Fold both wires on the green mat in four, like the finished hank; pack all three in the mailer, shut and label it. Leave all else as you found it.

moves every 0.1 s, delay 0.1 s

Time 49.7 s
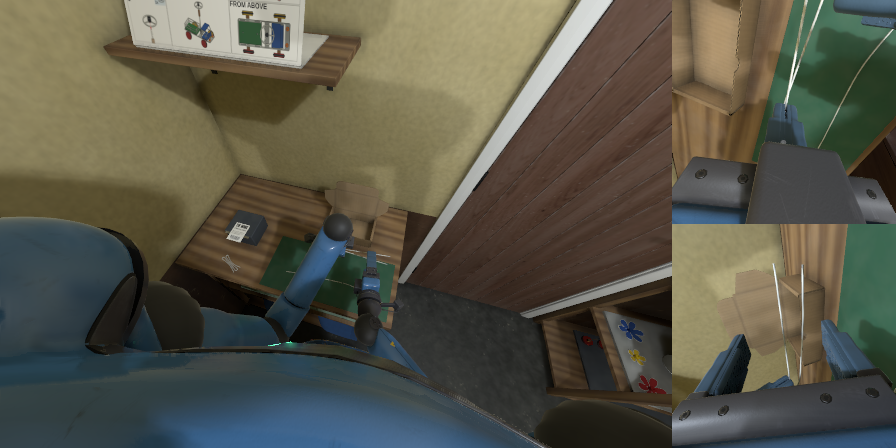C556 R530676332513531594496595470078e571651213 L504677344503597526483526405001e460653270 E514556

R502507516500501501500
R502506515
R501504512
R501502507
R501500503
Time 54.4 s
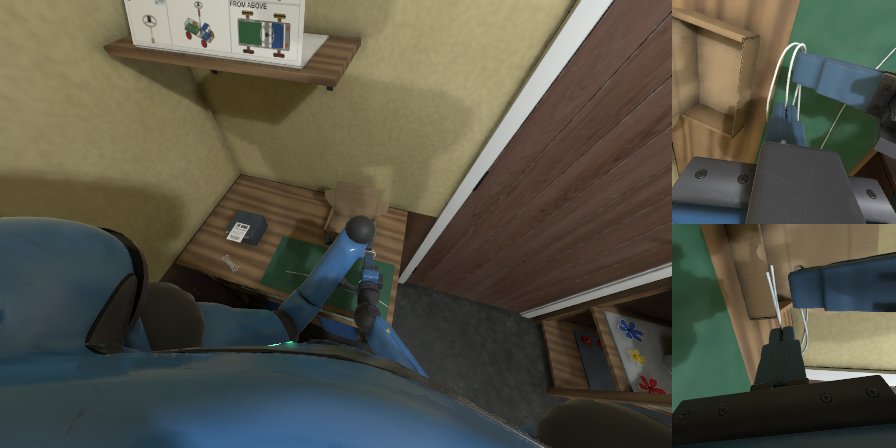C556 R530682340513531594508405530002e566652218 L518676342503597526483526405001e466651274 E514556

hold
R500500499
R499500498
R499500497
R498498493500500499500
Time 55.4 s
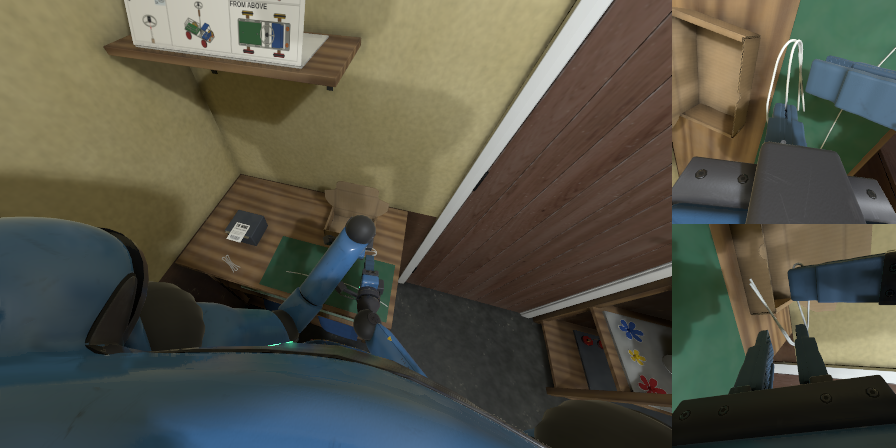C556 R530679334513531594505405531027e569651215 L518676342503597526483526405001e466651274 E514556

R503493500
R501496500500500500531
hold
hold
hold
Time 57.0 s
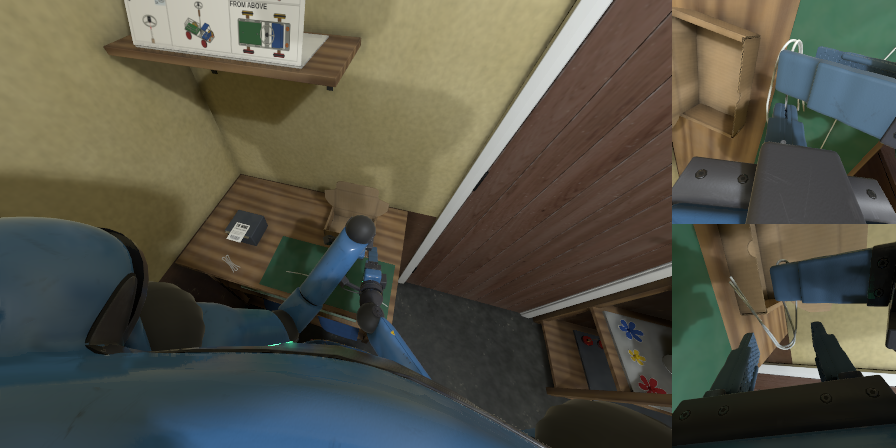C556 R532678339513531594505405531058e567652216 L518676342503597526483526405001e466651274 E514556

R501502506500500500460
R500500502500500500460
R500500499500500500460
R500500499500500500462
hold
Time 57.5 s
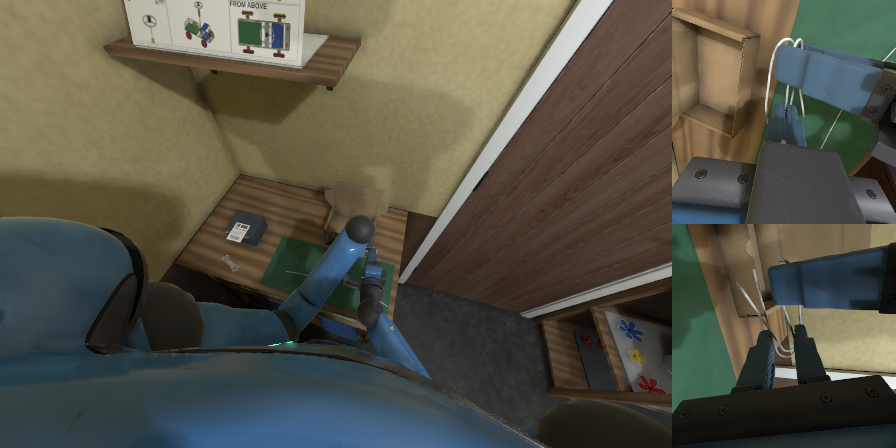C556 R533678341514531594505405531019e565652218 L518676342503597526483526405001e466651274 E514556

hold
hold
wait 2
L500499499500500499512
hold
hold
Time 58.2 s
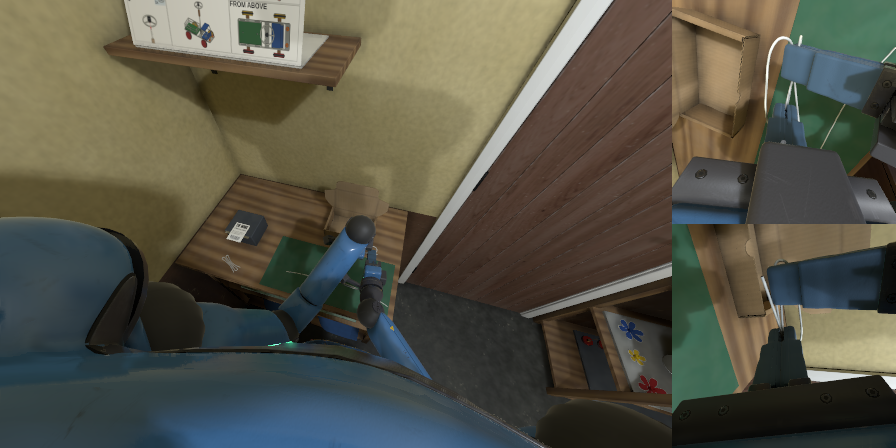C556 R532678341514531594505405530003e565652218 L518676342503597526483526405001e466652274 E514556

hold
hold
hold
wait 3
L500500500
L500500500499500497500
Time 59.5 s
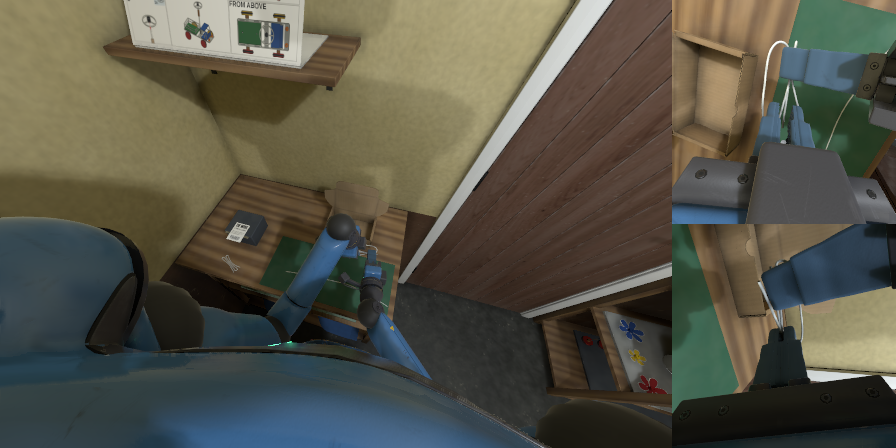C556 R532679341513531594505405531003e565652217 L519676341525595521483525405013e459653269 E514556

L498492498493510463500
L494491499495508468500
R501500501 L489490499494502478500
R501500503499500500500 L484489499491495491500
R503500510495501501500 L480491499485487501500
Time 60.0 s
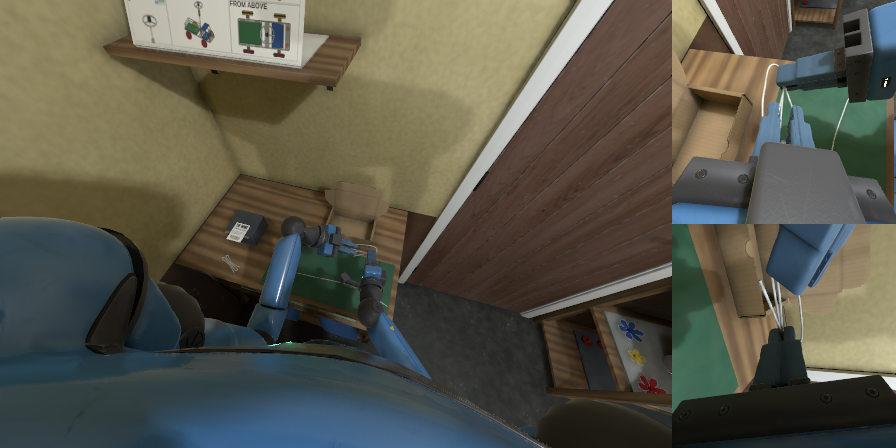C556 R532678341513531594505405531003e565652217 L516672340581559502485524404013e453654262 E514556

R506500520490502502500 L477494499477477506500
R508500531485503503500 L475496499471469508500
R508501540481503504500 L475497500469465509500
R502503544478503505500 L477499499470462509500
R495506544477504505500 L480502497471460508500
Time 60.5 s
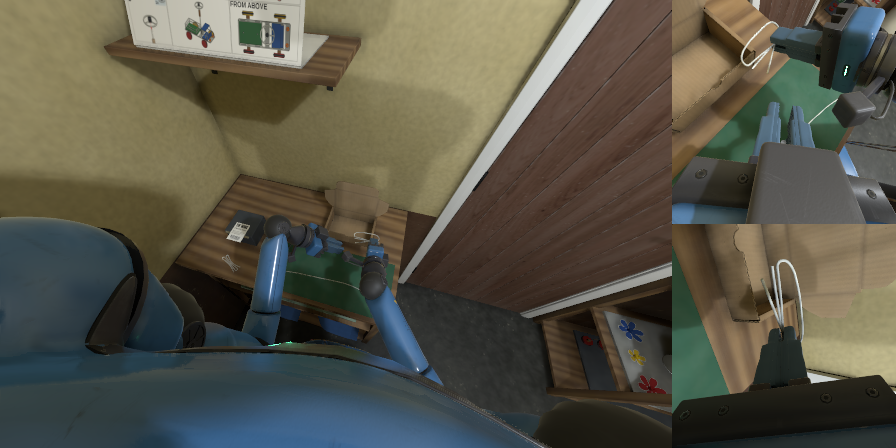C556 R536679355515551585511414550003e557654232 L503668340572568510531482407013e452654259 E514556

R488508542478504505500 L486507494473459506517
R485508540479504504500 L493513490476457504500
R486505533482504503500 L497517487478455503500
R489503523487503503500 L499519486480454503500
R494502512493501502500 L500519485482454502500
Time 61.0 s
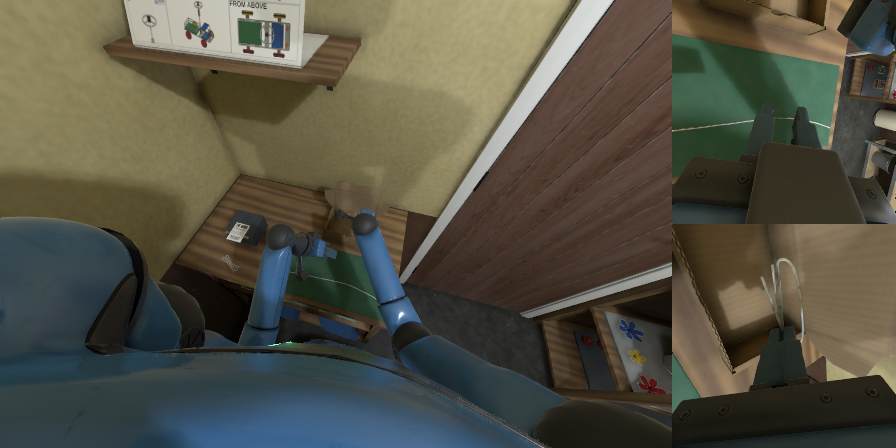C556 R530683377515581557522441578003e545646268 L497673336550583522586455475030e450654250 E514556

R498500504497500501500 L500518485485455500500
L500517486488454499500
R500500500 L500517486490453498500
R500500500 L499517487492454498500
L499517488494456497500
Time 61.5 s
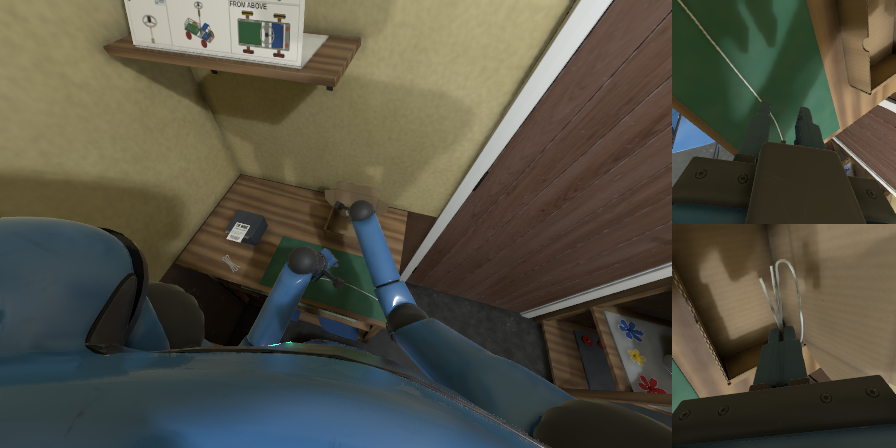C556 R528683381514585551524447582003e543642275 L497683329528591531574459554030e443652243 E514556

L499514489497462497500
L500509492499474498500
L500505495499485499500
hold
hold
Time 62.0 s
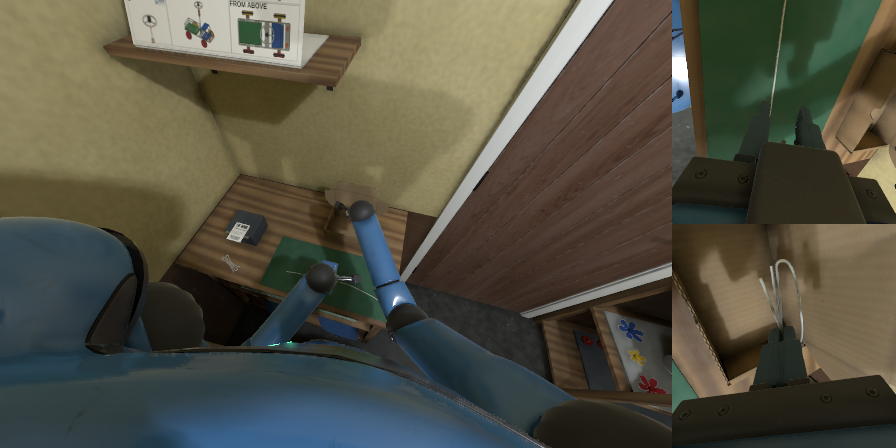C556 R528683381514585551523447582003e543642275 L496690323508593537520462590030e439652244 E514556

L500500500
hold
R500502500 L500501500499500500492
R500507501498500500500 L500505501496500501500
R501515503496500501500 L501510502491500501500
R502524505494501502500 L502517503486500502500
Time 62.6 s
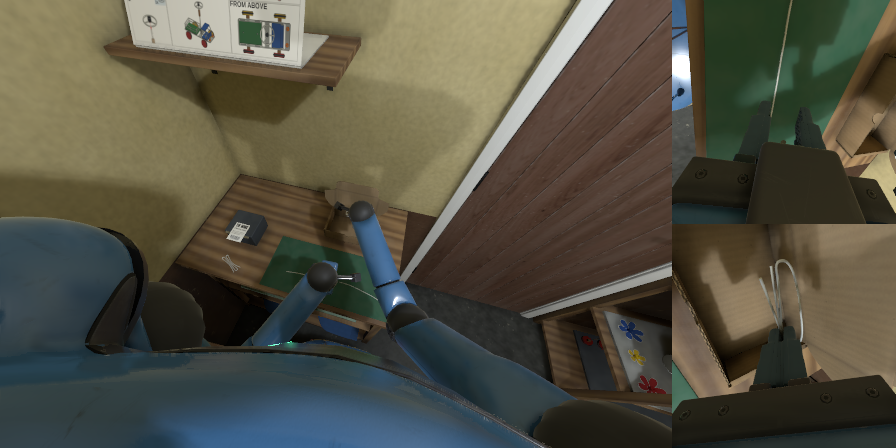C556 R528684381514585550523448582003e543642276 L496691323507593535520464591030e440652245 E514556

R502530506492501502500 L502521505482500504500
R502529506492500502500 L502522505482500504500
R501525505494500502500 L501520503485500503500
R501519503495500502500 L500516501490500502500
R500512501 L500511500495500501500
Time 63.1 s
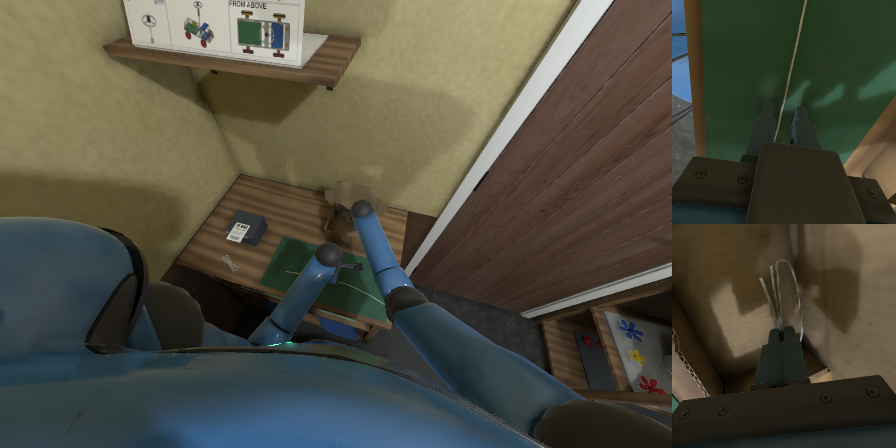C556 R529700384512592538526460588003e542636284 L497702325501600505521495598022e451654256 E514556

R500506500498500501500 L500507500498500500500
R500503500 L500505500
hold
hold
R500500500500500500532 L500502500500500500478
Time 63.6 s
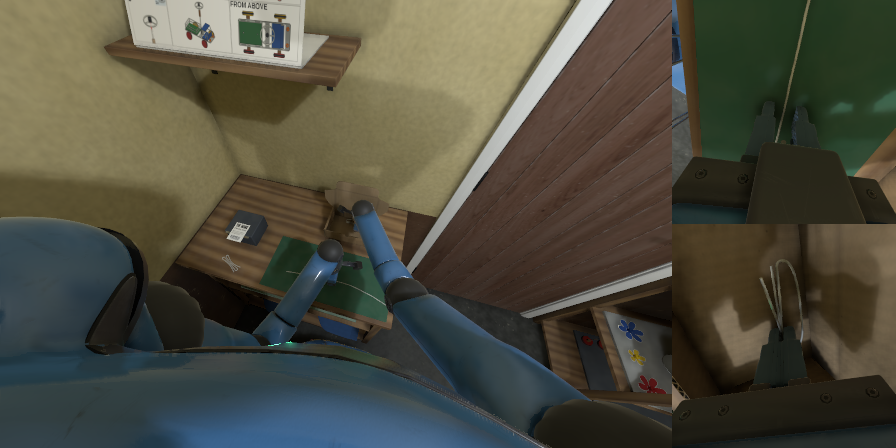C556 R530704385510593535526464589003e542633288 L497706326501600500521500598022e453654260 E514556

hold
hold
hold
hold
L500502500
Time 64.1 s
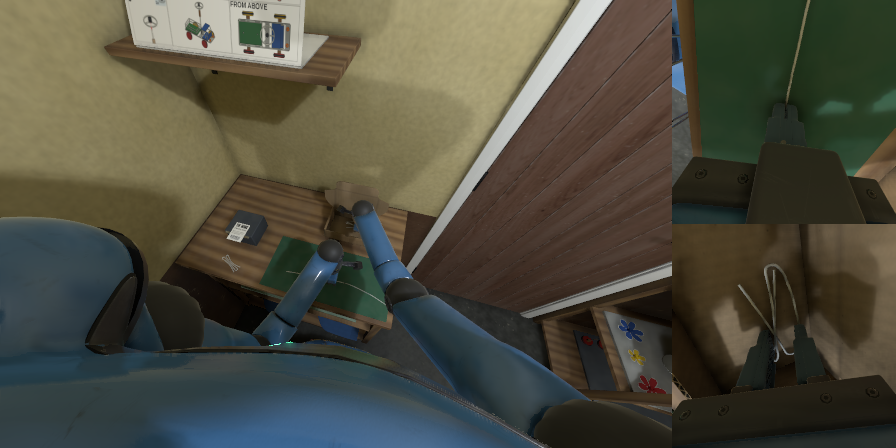C556 R529703385510593535526464589031e542634288 L497706326500600500521500598001e452654260 E514556

hold
hold
R500497500
R501495499498500501500
R501494497494499502500
R501493495490499504500
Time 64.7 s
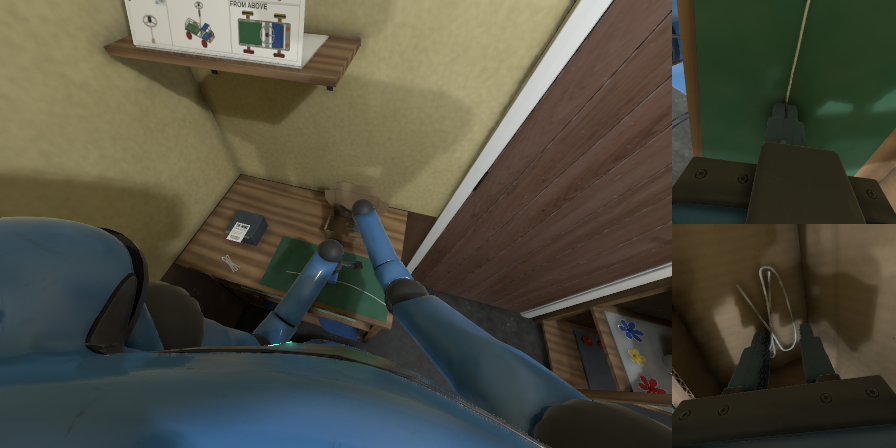C556 R530702384510594534527465590035e543634288 L497706326500600500521500598001e453654260 E514556

R502496492486500506500
R503499490483500507500
R503499490483499507500
R502498492486499506540
R502499495492500504540
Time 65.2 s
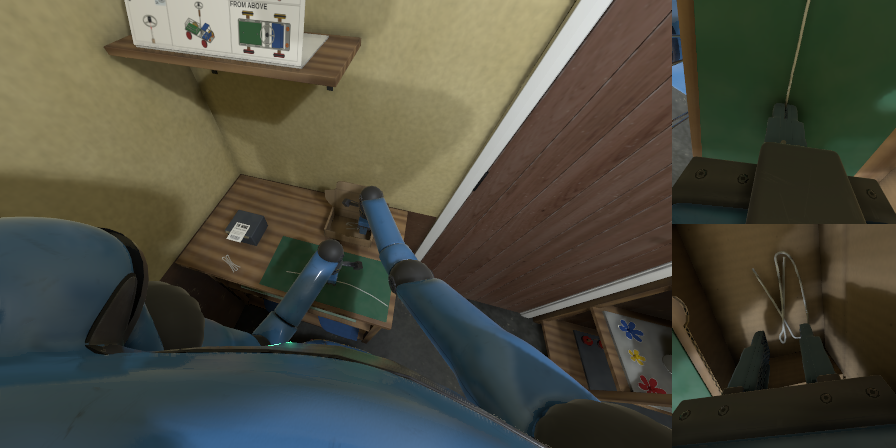C556 R531701381500599511528489595035e545625298 L497706326500600500521500598001e453654260 E514556

R501499498497500501540
R500500500500500500540
R499500501500500500540
R500500500500500500527
R500499501
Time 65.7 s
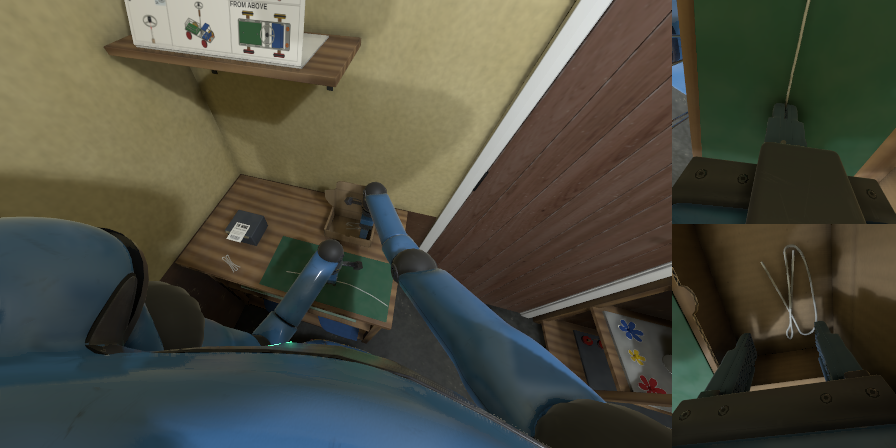C556 R531700379496600501528500596064e545621302 L497706326500600500521500598001e453654260 E514556

hold
hold
hold
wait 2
R500503500
R500506500
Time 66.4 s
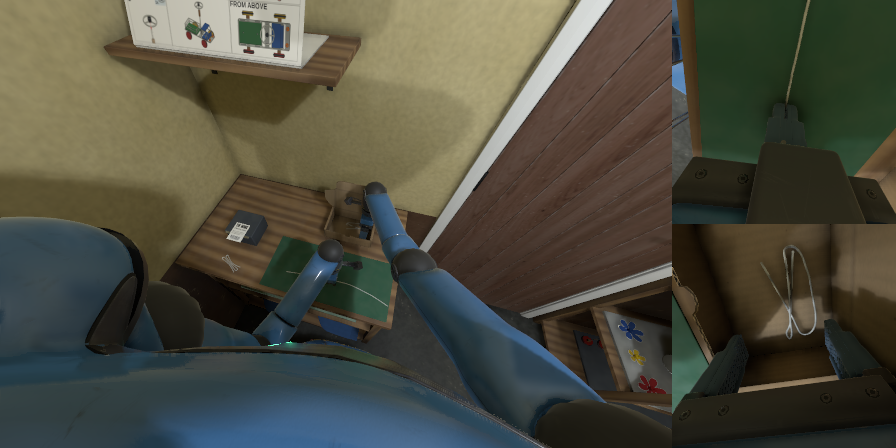C556 R531700379496600501528500596084e545621301 L497706326500600500521500598001e453654260 E514556

R500509500
R499512501
R499512500
R500509500
R500505500500501500500
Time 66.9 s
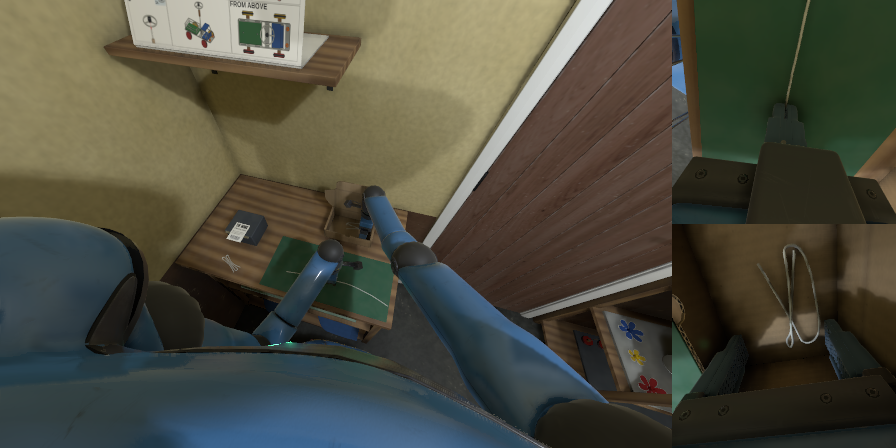C556 R531705379496600501528500596084e545618304 L497706325500600500521500598001e453654260 E514556

R500502501500501500460
R500502500500500500460
R500502500500500500460
R500502500500500500460
R500502500500500500460
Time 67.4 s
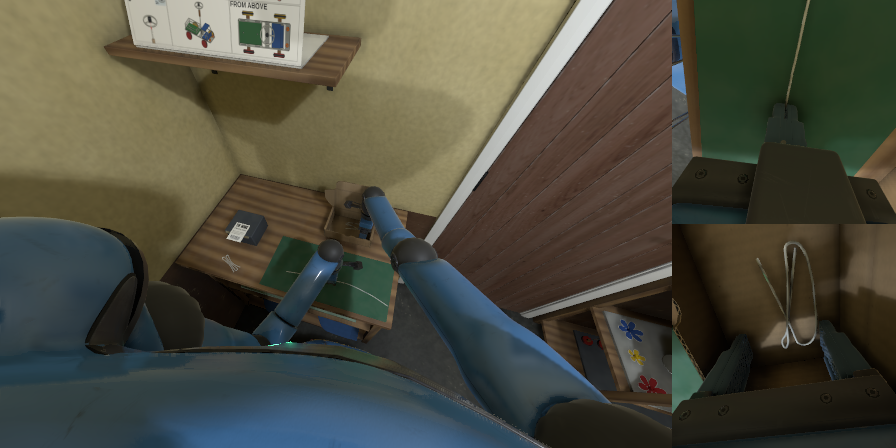C556 R531706379496600501528500596074e545616306 L497706326500600500521500598001e453654260 E514556

R500502500500500500460
R500502500500500500460
R500502500501500500490
R500502500501500500490
R501503500500500500495
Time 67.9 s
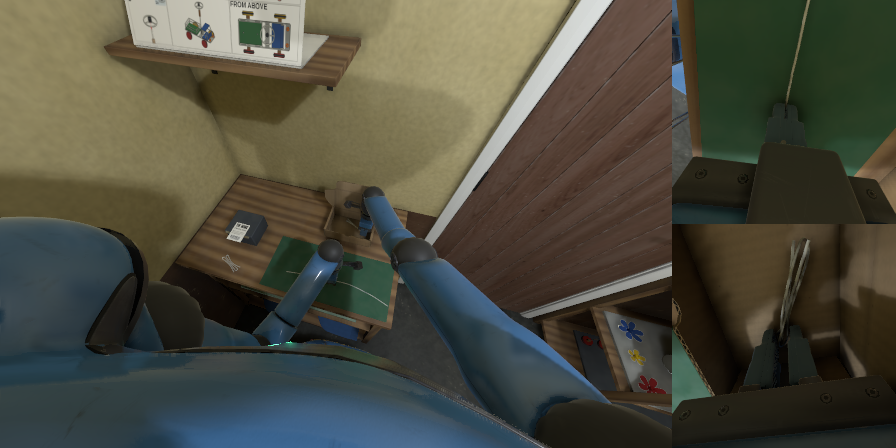C556 R531706379496600501528500596015e545617305 L497706326500600500521500598001e453654260 E514556

hold
hold
hold
hold
R500502500
hold
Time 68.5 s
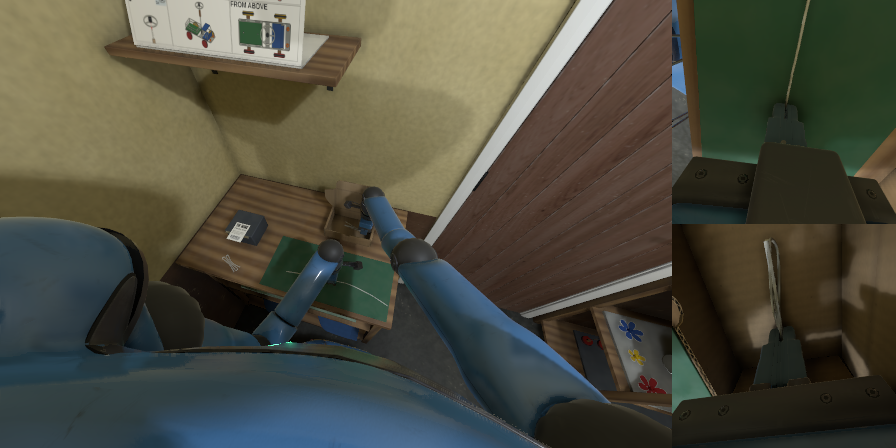C556 R531706379496600501528500596002e545616306 L497706326500600500521500598001e453654260 E514556

hold
R500500500 L500502500500500500523
R500497500501500500500
R501490500504500499500
R501485499508500497500
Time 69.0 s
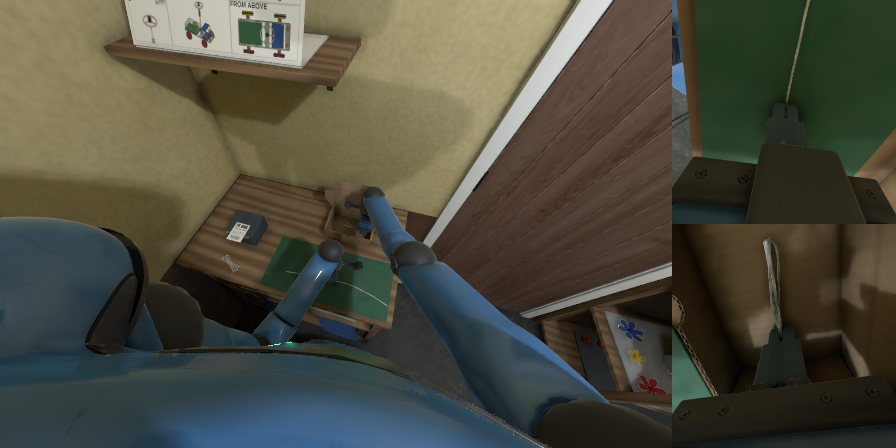C556 R531705379496600502528499596002e545619303 L497706325500600500521500598001e453654260 E514556

R501482498510500496500
R502479498514500495500 L500499499500500499500
R503476498517501493500 L500495500
R504474495520500493500 L502489501499498496500
R507471492523498493500 L505481503496493491500
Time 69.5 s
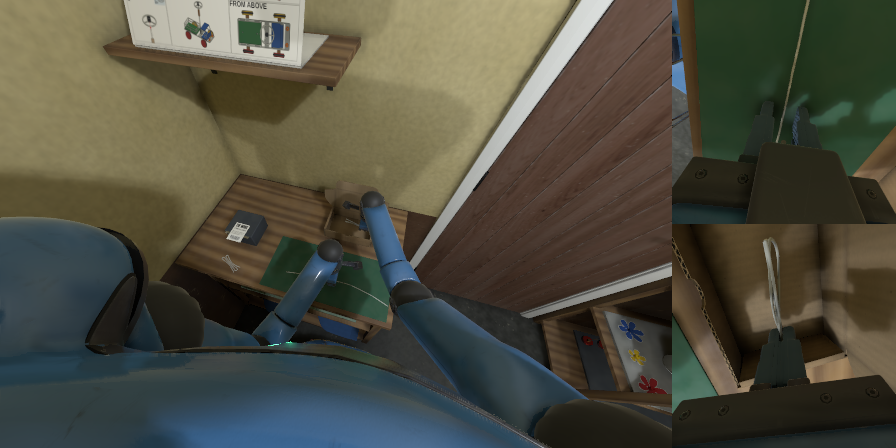C556 R532695377505597524528475593002e545636285 L497705325501600500521500598024e452654259 E514556

R513473486524496494500 L508475505493489485500
R520479480523492496500 L512471507490485480500
R524486476521489498500 L515470510488483477540
R525492473519487499500 L518471511485483476540
R522496469518486498500 L521473512485484477540
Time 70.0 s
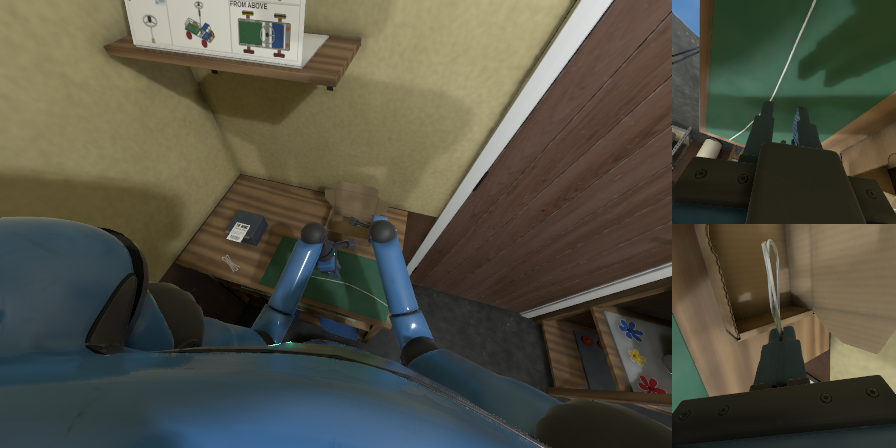C556 R540683369506578562514438577002e552651255 L503691329533594489500512599024e454654263 E514556

R512499465519486498500 L523477513486487482540
R503501464518488498500 L525481514490491487539
R497503467516490498500 L526483514495495492500
R495504473513492499500 L525485514498498497500
R497503483509495499500 L525487513499500499500
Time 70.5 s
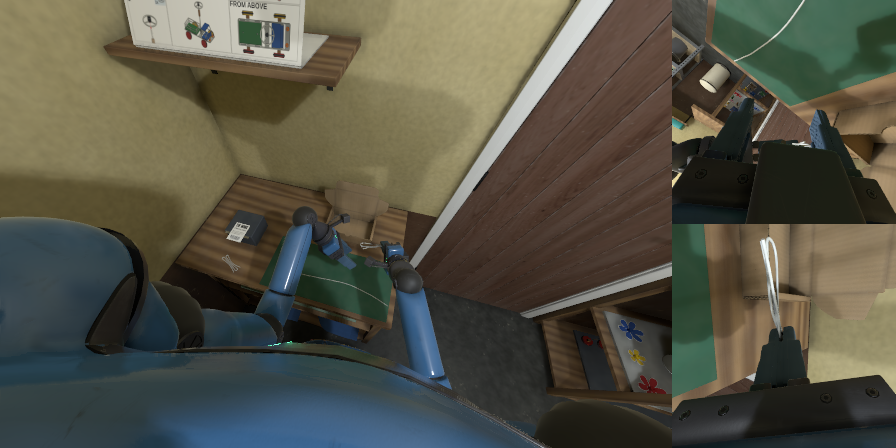C556 R545683350491554584496416554002e557653222 L516679336562576481486535593066e456653273 E514556

R499501492505497500500 L522489511
L517493506
R500500500500500500500 L511496502
L505498500
hold
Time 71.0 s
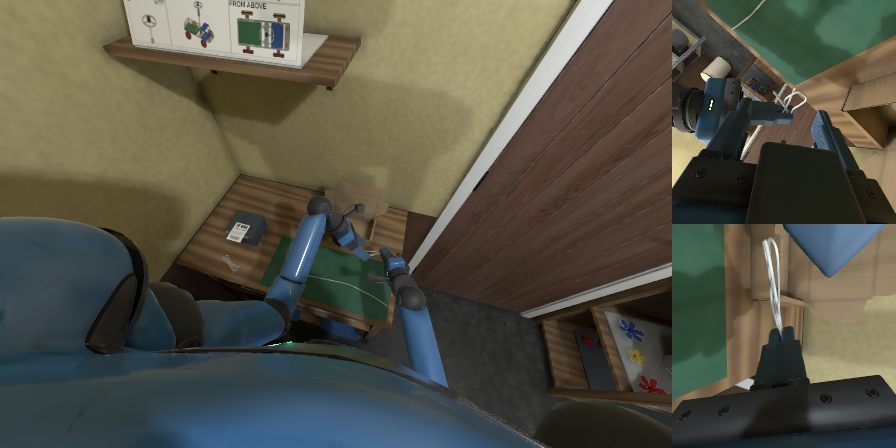C556 R544684345487547587493412546002e557652214 L526674340563575480486536592068e460651280 E514556

hold
hold
L501504501
L502508502
L504513502
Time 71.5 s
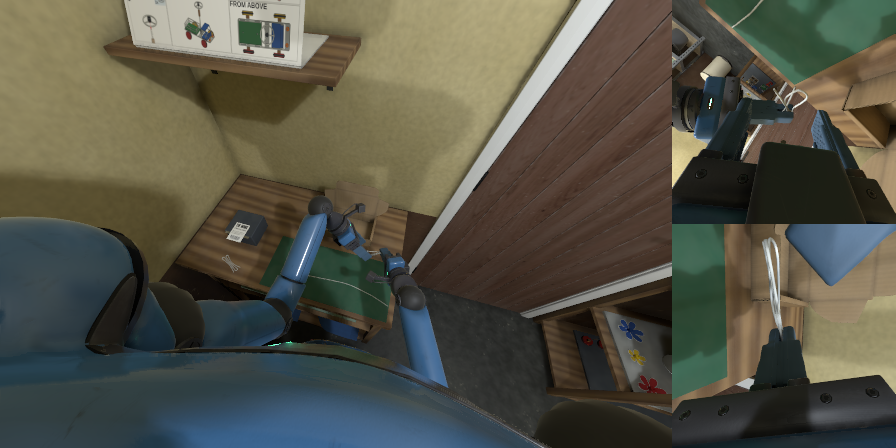C556 R544683345487547587493412546002e558652214 L527675341563575480486536592068e461651281 E514556

L506517502
L509518500
L511516498
L509511498
L505506499
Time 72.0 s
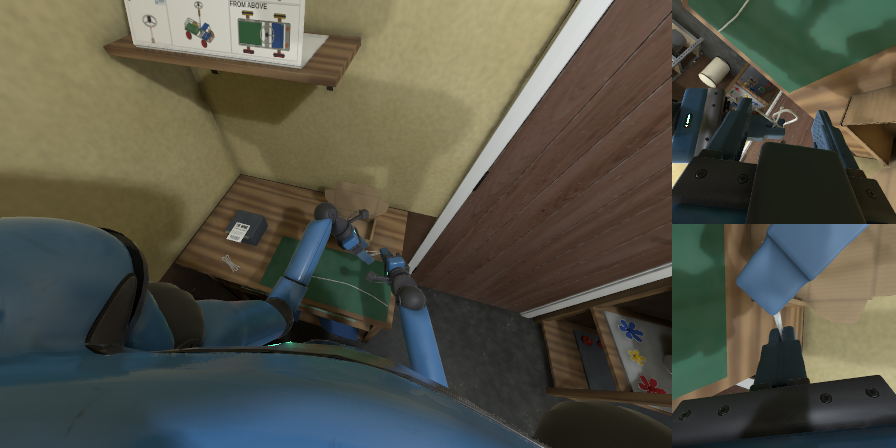C556 R544683345487547587493412546002e558652214 L531683341563575480486536592068e462651281 E514556

L502503499
hold
hold
L500499500500500500460
L500499500500500500460
L500500500500500500460
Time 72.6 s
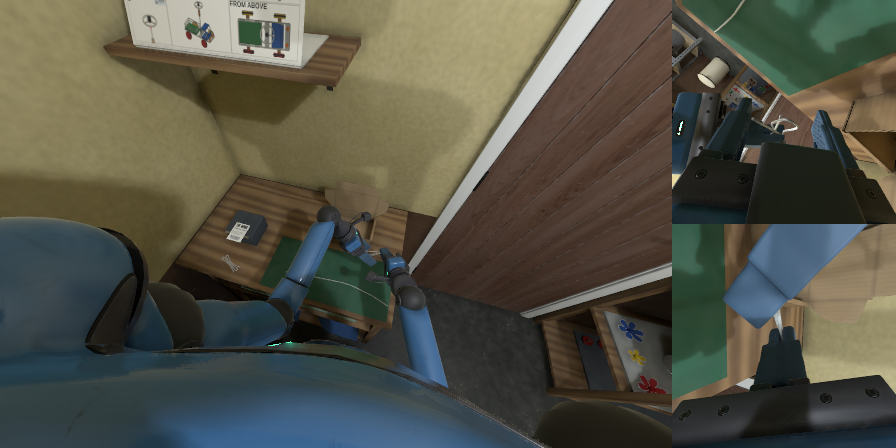C556 R544683345487547587493412546002e558652214 L532685341563575480486536592068e462651280 E514556

L500500500500500500460
L500500500500500500460
L500499500500500500464
hold
hold
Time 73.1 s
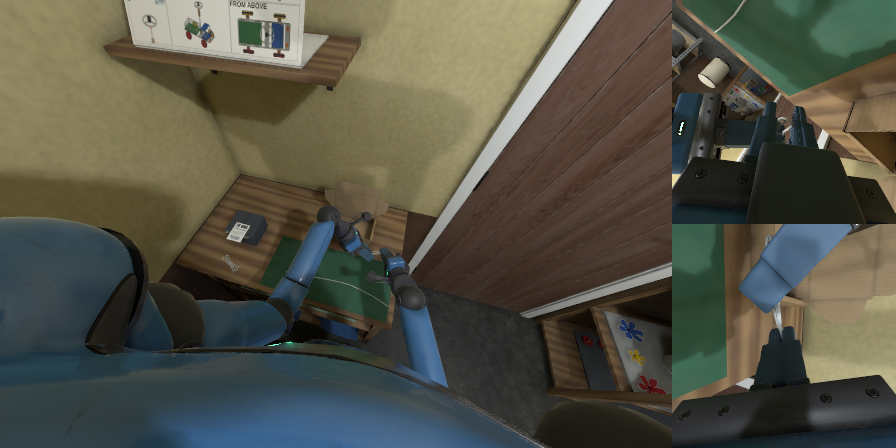C556 R544683346487547587493412546002e558652215 L532685341563575480486536592013e462651280 E514556

L500500501501500500539
hold
L500500500500499500500
hold
hold
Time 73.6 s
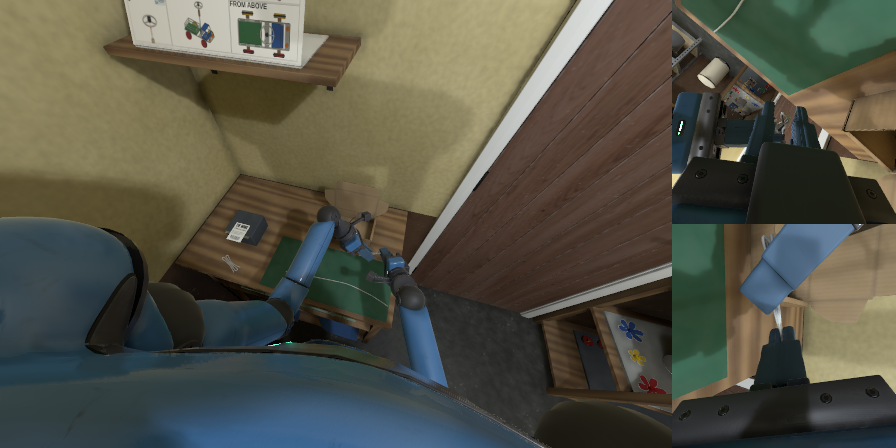C556 R544684345487547587493412546002e558652214 L532685341563575480486535593022e462651280 E514556

hold
hold
hold
L497496501
L492492502
L485488504503501502500
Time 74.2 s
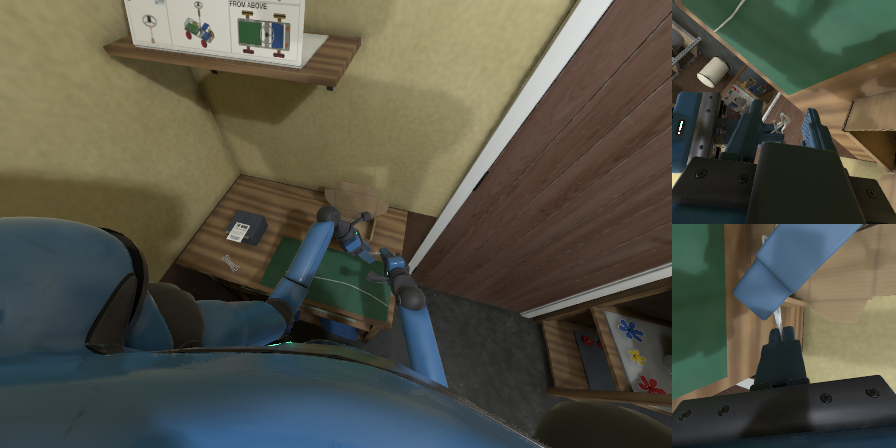C556 R544683345487547587493412546002e558652214 L532684341563575481486536592046e462651280 E514556

R500500501 L477486505506502504484
R501499506498501500500 L468489505510503506500
R502497513495503500500 L462494505514504509500
R504496524490506501500 L459498505518506512500
R504495534486509502500 L459502503519507513500
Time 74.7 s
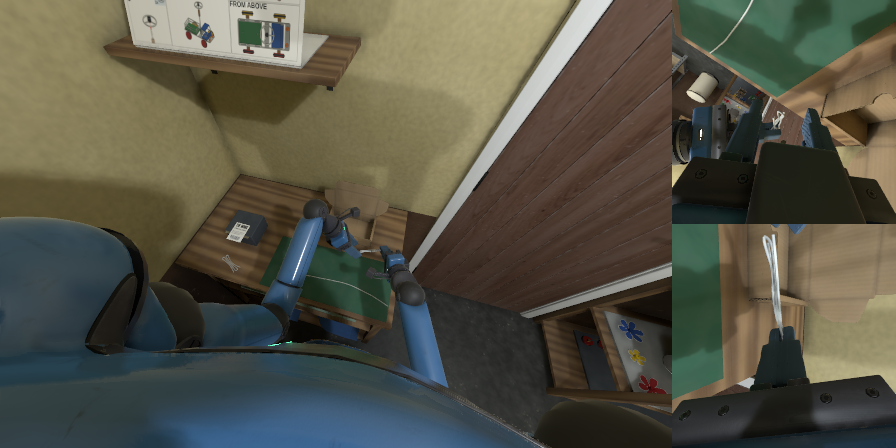C556 R545683348489550586494413549002e557653218 L517679344555583491487520597044e458652277 E514556

R497497539484512501500 L466506495519507514500
R487499539483513501500 L475510485518507515500
R476501537483514501500 L483514475517507516500
R470502534483514500500 L488516468517507517500
R470502530485513500500 L491516466516508517500
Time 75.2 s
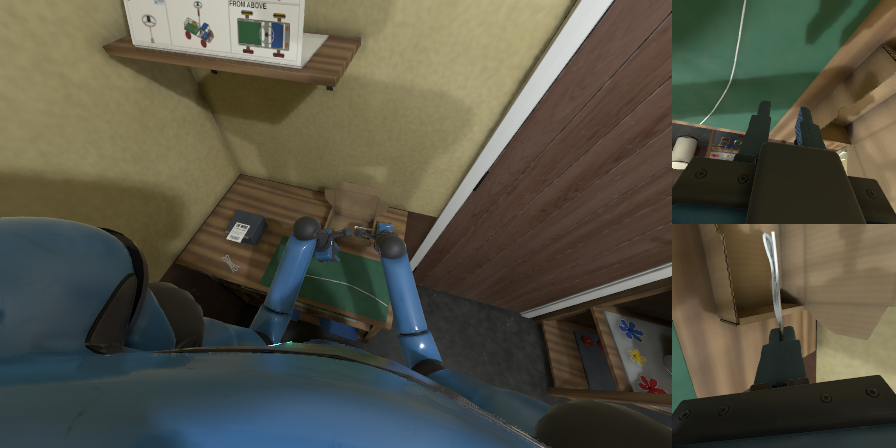C556 R540682369504573569510431572002e552652251 L501683338531594516500483599030e452654259 E514556

R474501524488511500500 L492515468514507516500
R483501516492507500500 L493512475510505513500
R492500508496503500500 L495508483507504509500
R498500503 L498504491504502505500
hold
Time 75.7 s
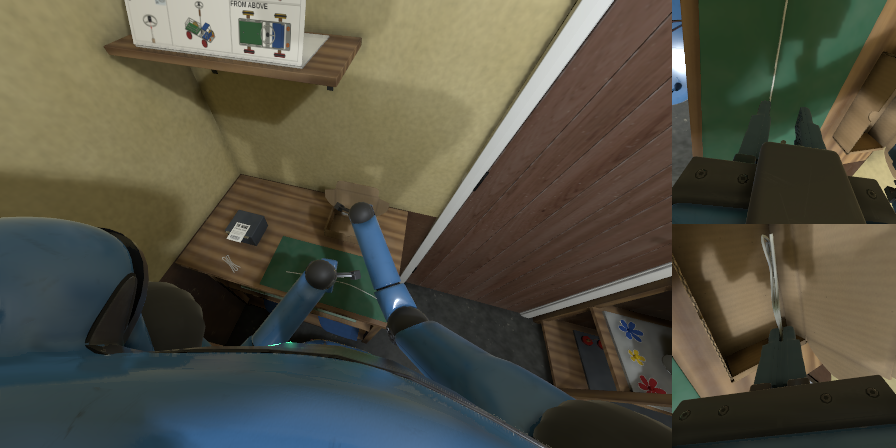C556 R529683380515584551523446581002e544643274 L497690323509593536519463591030e439652244 E514556

hold
hold
R500506501498500501500 L500504501496500500492
R500513503496500501500 L501509501492500501500
R502522505494500502500 L502515503487500503500
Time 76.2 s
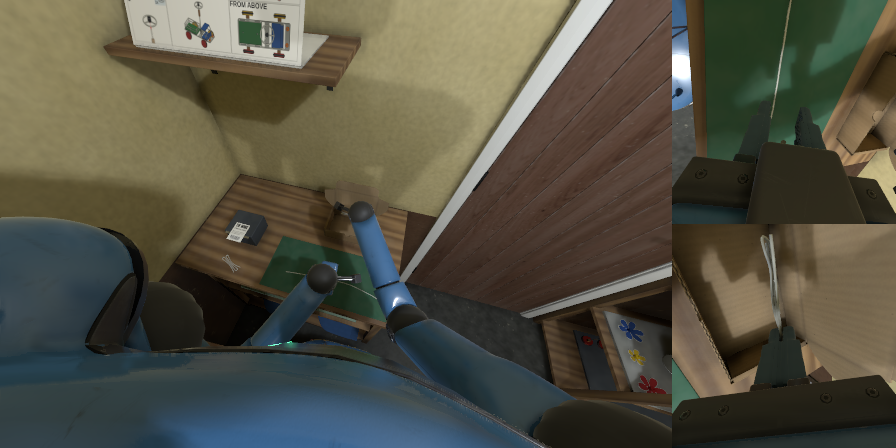C556 R528684381515585550524448582002e543642275 L497691323507593535520464591030e439652245 E514556

R502529507492500503500 L502520505483500504500
R502530507492500503500 L502521505482499504500
R502527506493500502500 L501520504483499503500
R501521504494500502500 L501517503487500502500
R500514502496500502500 L500513501493500501500
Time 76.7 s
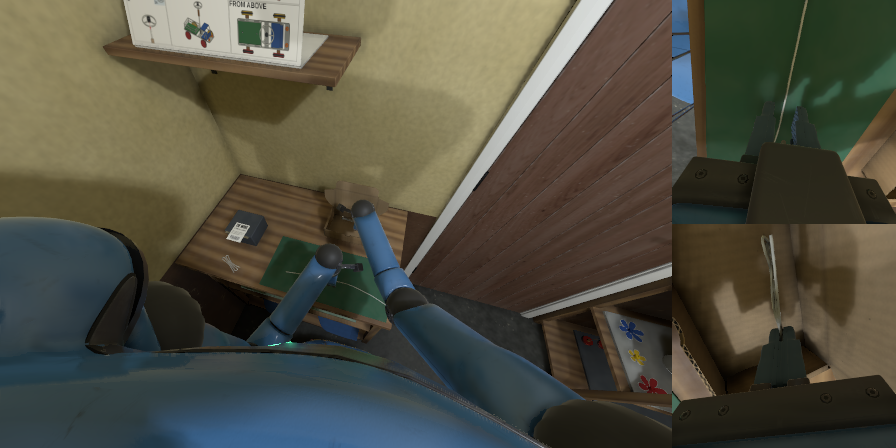C556 R529697384511591540526459587002e542636284 L497700324502600510520490597022e450654256 E514556

R500507501 L500509500
R500503500499500500500 L500506499499500500500
R500501500
L500502500500500500500
hold
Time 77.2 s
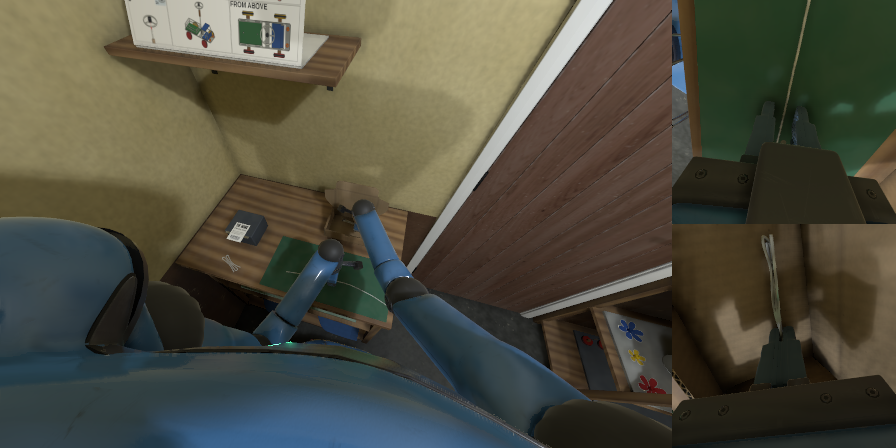C556 R530703385510593534526464590002e542633289 L498706326500600499520500598022e453654260 E514556

R500500500500500500533 L500502499500500500478
hold
hold
hold
hold
hold
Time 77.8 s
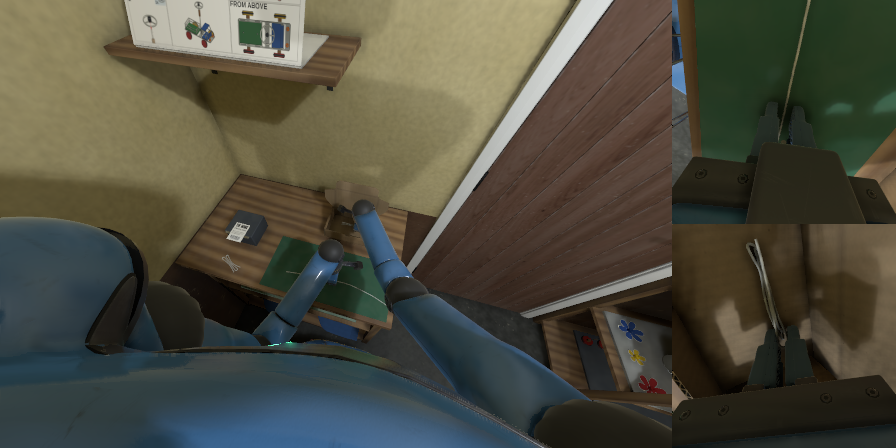C556 R530704385510593534526464590018e542633289 L497706325500600500520500598009e453654259 E514556

hold
hold
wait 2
R500497499
R500493498
R499486497
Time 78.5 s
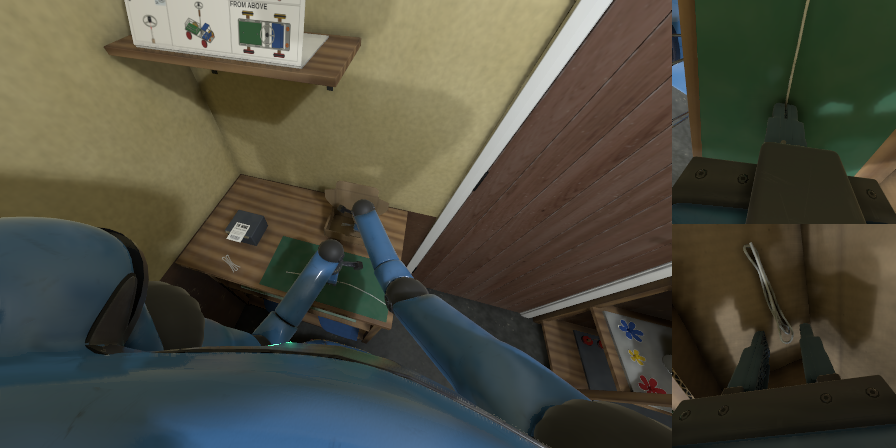C556 R530703385510593534526464590035e542634288 L497706325500600500520500598001e453654260 E514556

R499480496500499500500
R500473493500498499500
R502468491501495498500
R510468488502485493500
R520470486504475488500
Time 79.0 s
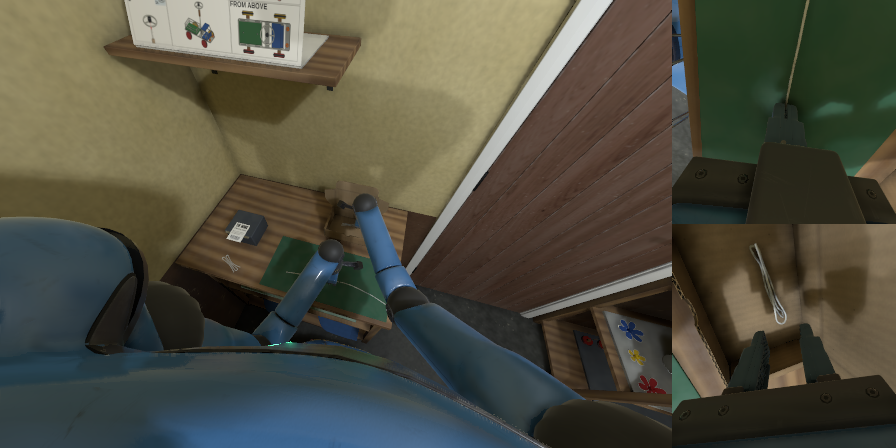C556 R530690381510593536522463590035e543638283 L498706325500600500520500598001e453654260 E514556

R529474483506466483500
R535477481507460478500
R537478481507458474500
R537478481507459472500 L500501500
R536479480507461470500 L500499500
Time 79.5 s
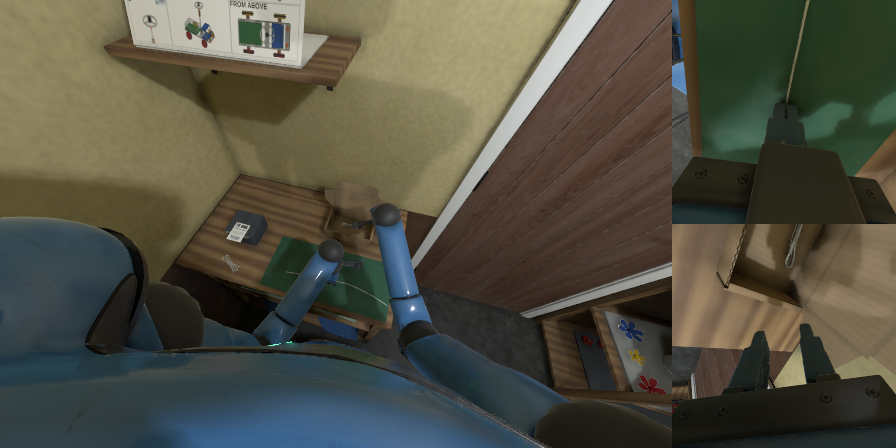C556 R545676372511584553451459577035e551648265 L497706325500600500520500598001e453654260 E514556

R533480479507462468525 L500496501
R522484474507463465500 L501489503501500500500
R510489469507465464500 L502481506503499500500
R497495464507467462500 L504475510505499499500
R488499460507469461500 L505472515507498499500
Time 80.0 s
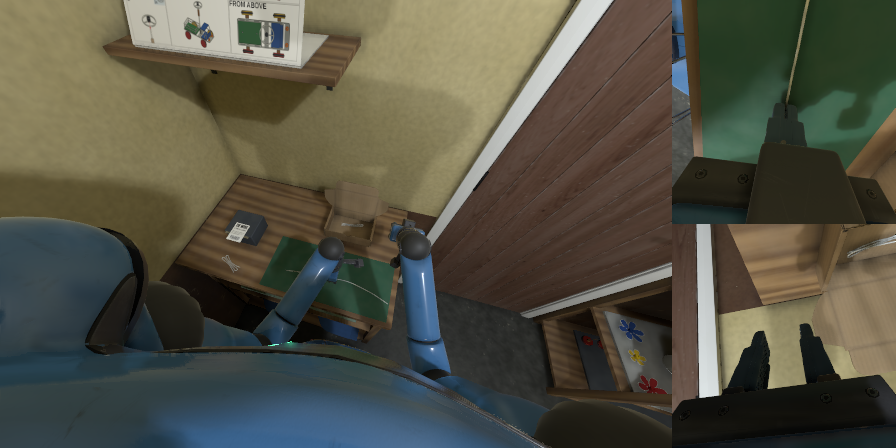C556 R558667360513570570403496523035e556654240 L498703326500600501520499598001e453654260 E514556

R483502459506471460500 L506470517508498499500
R481504460506473459500 L507470518508498498500
R480509464506475457500 L508471521508498498500
R479515468506477457500 L508473522508498499500
R478519473506480460500 L508477520507499499500
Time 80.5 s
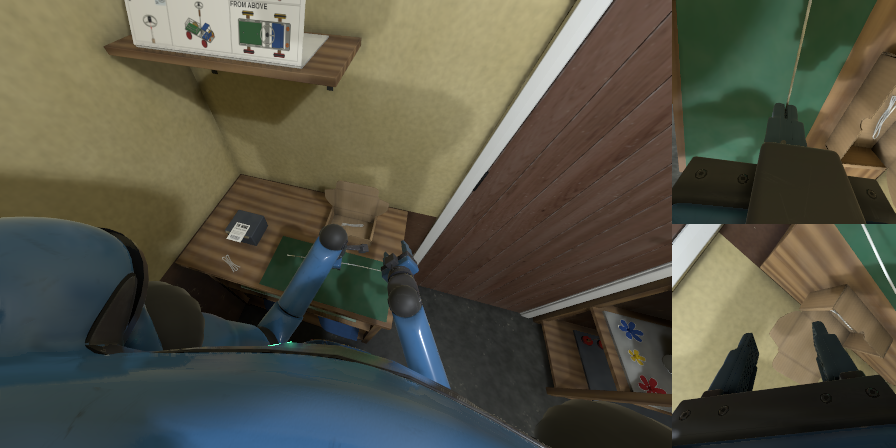C556 R550668336515548587436572472060e563651210 L501685336503599516516484597001e456654265 E514556

R480520478506483464500 L507483517506499499500
R485515485504489474500 L504489511
R491508492502494485500 L501495505502500500500
R496503497 L500498502
R499501499500499499500
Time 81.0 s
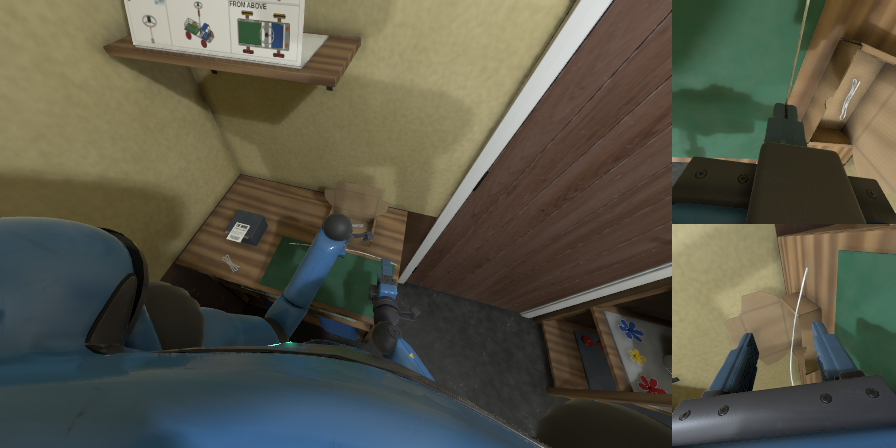C556 R540676326513531594494595469060e574647203 L504677344504597525514475596001e460653270 E514556

hold
hold
hold
hold
hold
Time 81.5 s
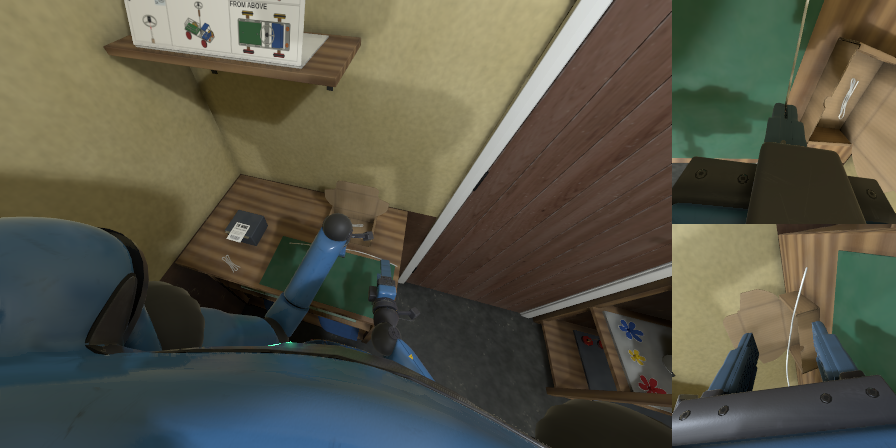C556 R540676325513531594495595469060e575647203 L504677344504597525514474596001e460653270 E514556

hold
hold
hold
hold
hold
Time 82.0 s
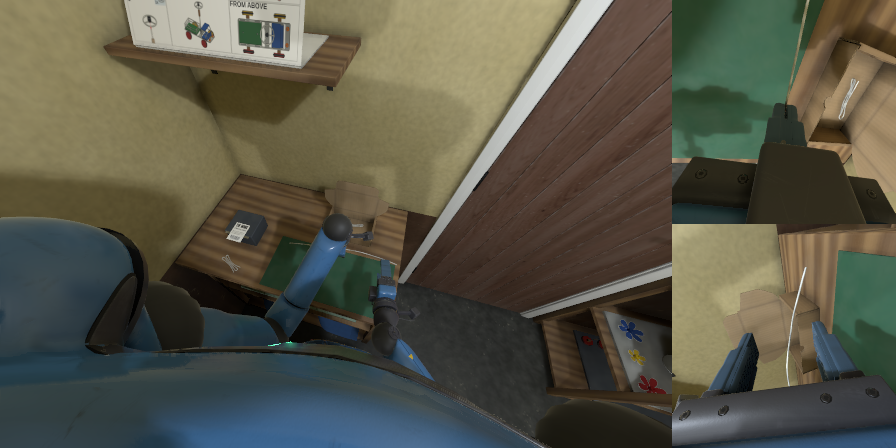C556 R540676326513531594495595469060e575647203 L504677344504597525514474596001e460653270 E514556

hold
hold
hold
hold
hold
